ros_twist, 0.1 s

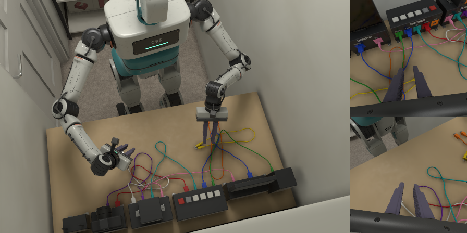R 468 -249 919, -34 45 -82, 79 61 0, 25. L 562 95 941, 53 -20 -82, -34 -94 0, 25. Base. Camera 867 -264 2255, -33 18 -93, 37 93 5

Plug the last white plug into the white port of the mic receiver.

right_twist: {linear: {x: -0.001, y: -0.053, z: -0.016}, angular: {x: -0.16, y: -0.24, z: 1.38}}
right_gripper: {position: 0.025}
left_twist: {linear: {x: 0.000, y: 0.000, z: 0.000}, angular: {x: 0.00, y: 0.00, z: 0.00}}
left_gripper: {position: 0.025}
cmd_vel: {linear: {x: 0.000, y: 0.000}, angular: {z: 0.00}}
